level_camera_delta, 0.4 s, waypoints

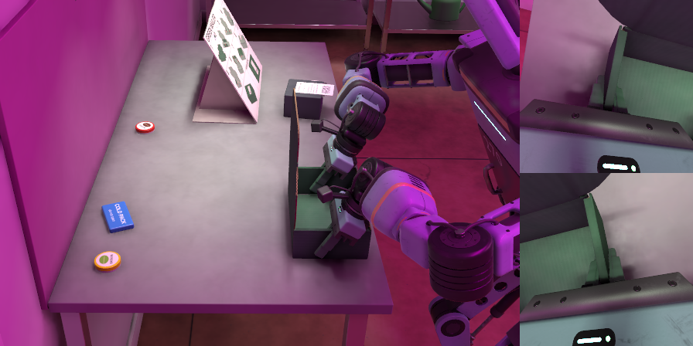R 150 861 1293, -50 87 0, 0 0 100, 10. L 144 863 1050, -50 87 0, 0 0 100, 9. Base. Camera 888, 1 54 84, 100 -2 0

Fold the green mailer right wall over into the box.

R499521503501501499497 L500517498499500502498 B500500500
